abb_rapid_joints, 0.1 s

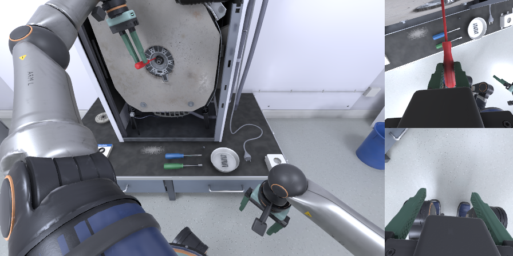R joints 65 6 -84 97 -115 95 -92, 345 39 222, 0 0 -100, 0 -100 0, 80. L joints -37 109 55 47 108 -111 12, 378 594 527, 14 -25 -96, 55 -79 28, 18. Torso joints 49. Head 45 44. Camera 98 58 753, 51 51 -69, 71 -71 0
T_ROB_R: MoveAbsJ [64.9,6.4,-84.4,96.9,-114.5,95.4,-91.9], vmax, fine, tool0;
T_ROB_R: g_MoveTo 80.0;
T_ROB_L: MoveAbsJ [-36.9,109.0,54.8,47.0,108.1,-111.4,12.3], vmax, fine, tool0;
T_ROB_L: g_MoveTo 17.7;
Set_torso [48.8];
Set_head [45.0,44.0];

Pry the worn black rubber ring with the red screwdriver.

T_ROB_L: MoveAbsJ [-36.8,108.8,54.8,47.5,108.4,-111.6,12.4], vmax, fine, tool0;
T_ROB_L: g_MoveTo 0.0;
